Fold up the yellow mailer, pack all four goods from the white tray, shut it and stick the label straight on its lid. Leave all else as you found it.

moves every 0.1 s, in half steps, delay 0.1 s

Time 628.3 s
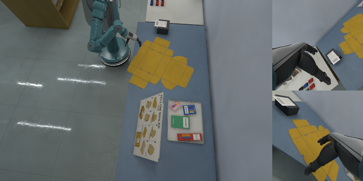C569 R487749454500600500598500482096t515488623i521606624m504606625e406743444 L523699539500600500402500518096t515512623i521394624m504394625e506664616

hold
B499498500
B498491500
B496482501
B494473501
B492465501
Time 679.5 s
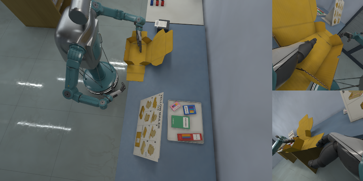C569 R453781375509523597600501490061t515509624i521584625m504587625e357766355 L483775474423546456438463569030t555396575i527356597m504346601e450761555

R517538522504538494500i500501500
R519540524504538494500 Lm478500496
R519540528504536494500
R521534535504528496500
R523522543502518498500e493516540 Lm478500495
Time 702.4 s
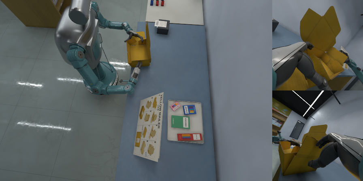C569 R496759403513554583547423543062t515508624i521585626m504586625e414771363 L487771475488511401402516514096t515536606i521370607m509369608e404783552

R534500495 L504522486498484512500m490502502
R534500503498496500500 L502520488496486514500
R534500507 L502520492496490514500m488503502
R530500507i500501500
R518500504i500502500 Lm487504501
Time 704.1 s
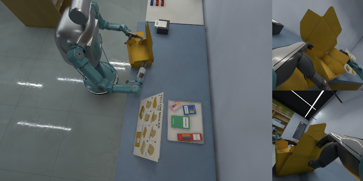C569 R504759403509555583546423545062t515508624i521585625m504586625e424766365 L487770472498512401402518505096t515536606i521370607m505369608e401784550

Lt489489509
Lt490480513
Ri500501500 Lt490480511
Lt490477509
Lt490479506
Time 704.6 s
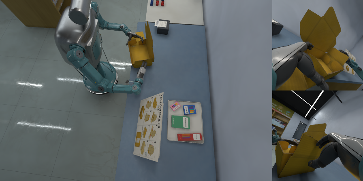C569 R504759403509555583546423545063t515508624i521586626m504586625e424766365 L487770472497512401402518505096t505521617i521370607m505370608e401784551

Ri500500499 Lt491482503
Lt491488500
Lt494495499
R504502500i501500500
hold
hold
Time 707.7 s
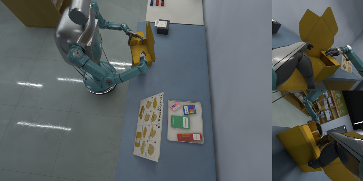C569 R512770425540585533475476594064t515508624i521588625m504586625e439756372 L487770474492511401402518510096t478503611i521370607m503368607e402783552

R506546490481508472500
R510548482483510474500i500497500
R512536482479516481500
R510522486480518487500i500497501
R506510494486510492500i500497501
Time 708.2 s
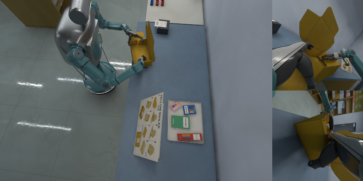C569 R514778422560579513483498598063t515508624i521587625m504586625e431762368 L487770474492511401402518510096t477503611i521370607m503368607e402783552

Ri500496501
hold
hold
hold
R504502498t500504500i500501499m500496500
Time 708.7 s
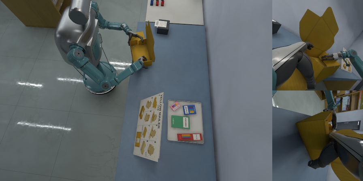C569 R514779421561579510484500599062t515508624i521585626m504586625e431762368 L487770474492511401402518510096t476503611i521370607m503368607e402783552

R504502496t500505500i500502499m500495500
Rt500505500m500495500
R504504496t500504500m500495500
R504504496t500504500m500501500
R504502494t500504500m500501500
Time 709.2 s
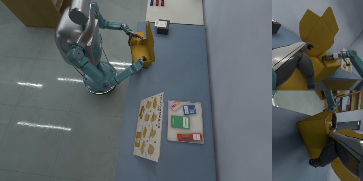C569 R515779420561579510484500599055t515514624i521588625m504582625e431762367 L487770474492512401402518510096t476503610i521370607m503368607e403783552

Rt500504500
R504502496t500503500
Rt500503500
Rt500503500
hold
Rt499503500
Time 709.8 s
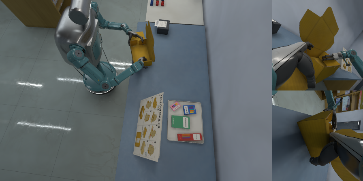C569 R515779420561579510484500599050t515521624i521589625m504584625e431762367 L487770474492512401402518510096t476503611i521370607m503368607e403783552

hold
Rt500503500
hold
Rt500503500
hold
Rt500502500
Rt500503500
hold
Rt500503500
Rt500503500
hold
Rt500503500
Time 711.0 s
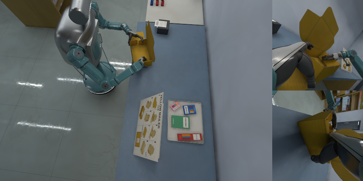C569 R515779420561579510484500599042t515530624i521589625m504584625e431762367 L487770474492512401402518510096t476503611i521370607m503368607e403783552

hold
Rt500503500
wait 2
Rt499502500
Rt499502500
Rt500502500
Rt500503500
hold
Rt500503500
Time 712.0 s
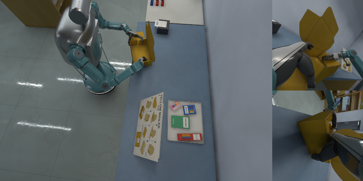C569 R515779420561579510484500599036t515535624i521589625m504584625e431762367 L487770474492512401402518510096t476503610i521370607m503368607e403783552

Rt500503500
Rt500503500
Rt500503500
Rt500503500
Rt500503500
Rt500504498i500494501m500498500
R502502498t502517492i500485500m500493499
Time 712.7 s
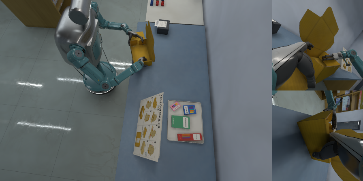C569 R515779420561579510484500599031t515540625i521589625m504584625e431762367 L487770474492512401402518510096t476503611i521370607m503368607e403783552

R502502496t504529485i499476498m500488498
R502502498t505531482i499476496m500488497
R500502502502500500500t505529483i499482496m500490498
R500500504t504530484
Ri500486497
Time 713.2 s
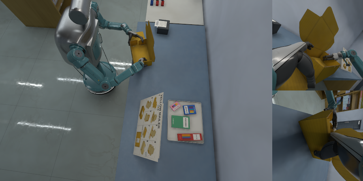C569 R515779418561579509485501599009t515548621i521573625m504572623e430762367 L487770474492512401402518510096t476503610i521370607m503368607e403783552

Ri500486497m500494499
hold
Ri499485496m500493498
hold
hold
R500500506
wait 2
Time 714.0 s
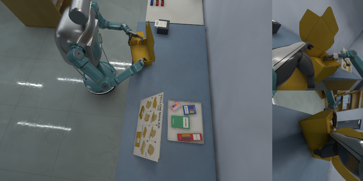C569 R515779418561579508485501599008t515549622i521573625m504572624e431762367 L487770474492512401402518510096t476503610i521370607m503368607e403783552

R500500504
hold
R500502502
hold
R500502502
hold
Lt499495499
Rt505527484
Lt499494499
Lt500492500
L502522500496500518500t501491500
Lt502490500
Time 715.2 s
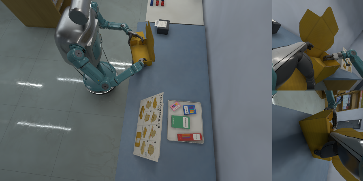C569 R515779418561579508485501599008t515550622i521573625m504572624e430762367 L487770474492512401402518510096t476501609i521370607m503368607e402783552

hold
Rt504526485m500493497
hold
hold
hold
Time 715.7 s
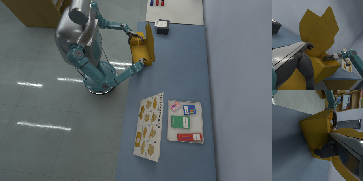C569 R515779418561579508485501599008t515550622i521573625m504572624e430762367 L487770474492512401402518510096t476498608i521370607m503368607e402783552

Lt501497501m496503502
Lt500501500m500500501
Lt499502501m499500500
L500518496t497501500m497501500
Lt499503502m493501501
Lt500504502
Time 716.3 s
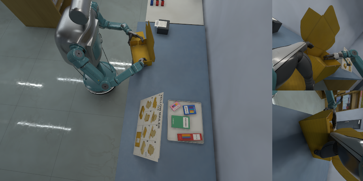C569 R515779418560579508485501599008t515550622i521573625m504572624e430762366 L487771474492512401402516510096t474501608i523370607m512367606e402783552

Lt513520504m495503502
Rt504525486i500485496m500492497 Lt534532496m494504503
Lt532527496m493505503
Lt523513495i498500500m491505503
Lt511504498m490506504
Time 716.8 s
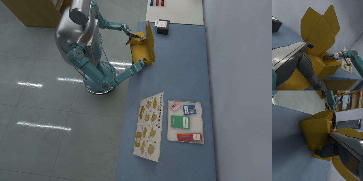C569 R515779418561579509485501599008t515550622i521573625m504572623e430762367 L487771474492511401402515510096t505533608i523370607m512367606e402783552

L500508500t507502499m489506504
L500502500t504502499m488506504
L500502500t502501499m488506503
Lm488505503
Lm487504502
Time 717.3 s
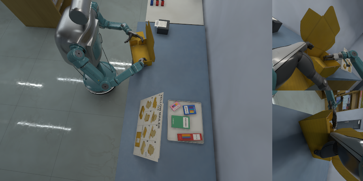C569 R515779418561579509485501599008t515550622i521572625m504572623e430762366 L487770474492511401402514510096t515536607i521370607m507371608e403783553

R500500500500500500500 L500500500500500500500m487504502
hold
Rt504526487i499483495m501491497
Lm492502501
Lm493502500
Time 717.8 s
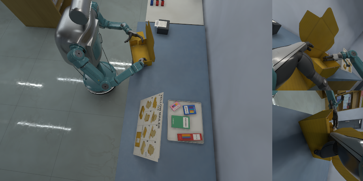C569 R515779418560579508486501599007t515550623i521572624m504572623e431762366 L487769474492512401402517510096t515536606i521370607m499372609e403783553

Rt504525487i500484496m500491497 Lm494502500
Rt503518492i500489498m500494498 L500512500498500510500m497501500
R500502502504496498500t503516493i500490498 L500514498496502514500
L500510498
Rt503521490i499488497m500493498 L500498500m496501500
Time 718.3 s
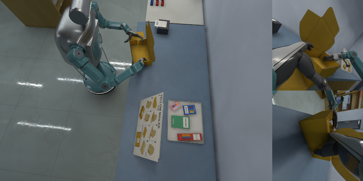C569 R515779418561579509485500599008t516549623i521572625m505572623e430762366 L487769474491511401402515510096t515536606i521370607m502370609e403783553

R500504500502498500500t503525488i499486496m500492498 L500490500
Rt504528485i499484495m500491497 L502484500498500508500
Ri500483495 L502488500
Rt505528485i500481494m500487496 L502494500m501499500
Rt505527486 Lm505499500
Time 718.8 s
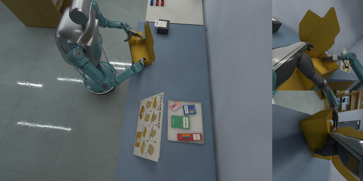C569 R515779418560579510484500599005t515552623i521571624m504572624e430762366 L487766474491510401401511510096t515536606i521370607m498371609e404782555

Lm505499500
Lm504499500
hold
hold
R500506500t504524488i499483495m500488496
R500508502500498498500t503517492i499488497m500491497
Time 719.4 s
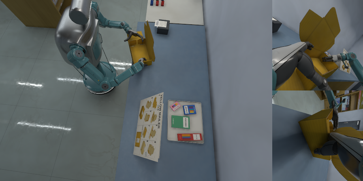C569 R515779418561579510484499599005t515552623i522571624m504571624e430762366 L487766474491510401401511510096t515536606i521370607m504370609e405782555

R500510502t502512495i499493498m500493498
R500514504t502509496i499496499m500495498
R498516504500496500500t502507497i500497500m500496499
R498518504t502506498i500499500m500497500
R498520504t502506498i501500500m500498500
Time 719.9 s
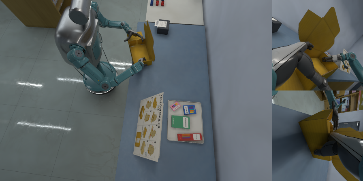C569 R515779419560579511482499598008t514548624i521571625m504571624e430762367 L487766474491510401401511510096t515536606i521370607m504370609e405782555

R498522504500498498500t502506498i500501500m500499500
hold
Rt503507498m500501500
Rt503507498
hold
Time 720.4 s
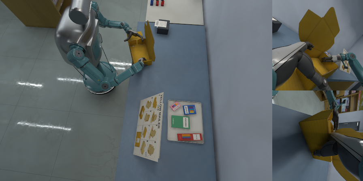C569 R515780419560579511482499598011t514546625i521572625m504571624e430762367 L487766474491510401401511510096t515536606i521370607m504370609e405782555

Rm500501501
Rt503507498
hold
Ri500501500m500499500
R500520502500496498500t504512496i500499500m500498499
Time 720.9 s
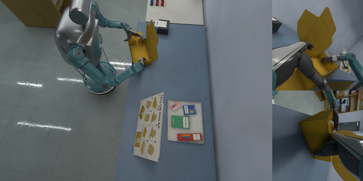C569 R514780419560579511482499598013t514545625i521573625m504573625e430762367 L487766474491509401401511510096t515536606i521370607m504370609e405782555

R500526502t504518494i500495500m500496499
R500532504t503519493i500493499
R500538504i500494499m500496499
R500540504
hold
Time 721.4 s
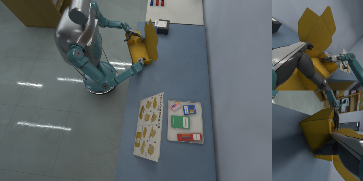C569 R514781420560579511482499598005t512548624i521568624m504569624e430762367 L487766474491510401401511510096t515536606i521370607m504370609e404782555

Lm500500499
hold
Lm499500499
hold
hold
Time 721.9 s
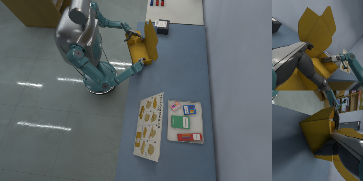C569 R514781420560579511483499598005t512548624i521568624m504569624e430762367 L487766474491510401401511510096t515536606i521370607m504370608e404782555

R500542504
R500546506
R500546506
Lm499500501
Lm500500501
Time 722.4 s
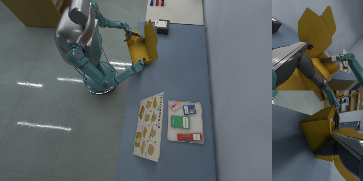C569 R514781420559580511483499598006t512547624i521567624m504568624e431762368 L487766474491510401401511510096t515536606i521370607m504370608e404782555

hold
hold
hold
hold
hold
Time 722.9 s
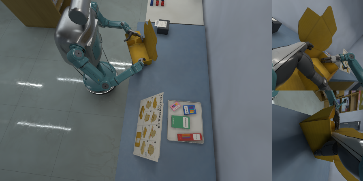C569 R514782420559580511483499598006t511547624i521567624m504568624e431762368 L487766474491510401401511510096t515536606i521370607m504370608e404782555

hold
hold
hold
hold
R500536504500494494500 L486498500
